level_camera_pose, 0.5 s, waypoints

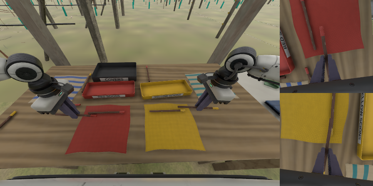R 300 403 259, 1 100 0, 6 -1 100, 11. L -309 402 216, -1 100 0, -4 0 -100, 11. Base. Head 0 49. Camera 467, 0 75 66, 100 0 0
R575601315501600500506499600011 L423601304499600500496500400011 B500500500 E500500

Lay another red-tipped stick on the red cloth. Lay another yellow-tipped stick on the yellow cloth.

R550604312500600500500500600008 L445604307500600500501500400009
